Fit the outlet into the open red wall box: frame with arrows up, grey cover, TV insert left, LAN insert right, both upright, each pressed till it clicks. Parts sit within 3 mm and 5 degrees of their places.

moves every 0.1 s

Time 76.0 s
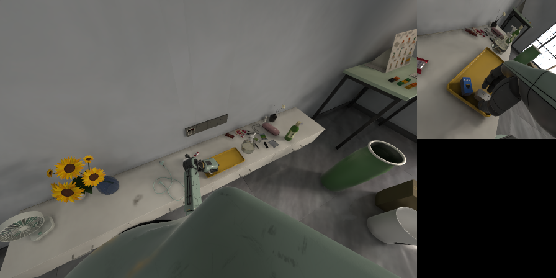C551 R501725360503600502587497549032t519530649i530582650m508582650r487549580e486664255 E441552

Rt500505500i500496500m500495500
Rt500505500m500495500
Rt500504500i500496500m500495500
Rt500504500i500496500m500495500
Rt500504500m500495500
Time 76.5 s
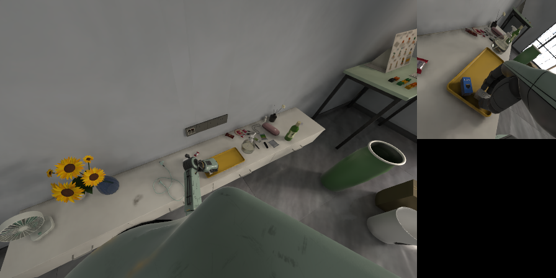C551 R501725360503600502587497549020t520536649i531576650m508575650r487549580e486664255 E441552

Rt500499500i500499501m500500499
Rt500504499i500500499m500498499r500500499
Rt501508498i500498499m500496498r500500496
hold
Rt500508498i500497500r500500496
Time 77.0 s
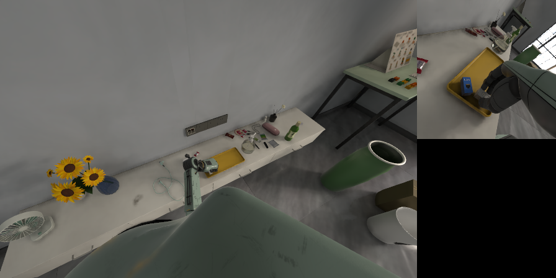C551 R501725360503600502587497549019t520537649i531576650m509574650r487549576e486664255 E441552

Rr500500497
Ri499497499r500500497
Rr500500497
Rr500501497
R500496500
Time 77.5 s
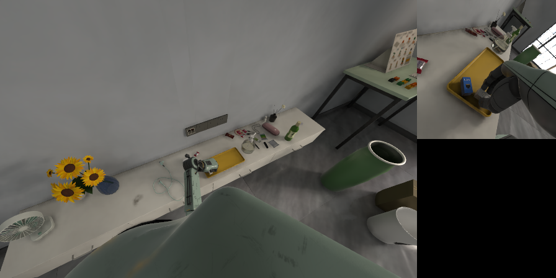C551 R501725360503600501587497549019t520537649i530576650m509574650r487549571e486664255 E441552

R500490500r500501497
R500484500500499500500
R500479499501497498500
R499476501504493495500r500501498
R497476506508488490500
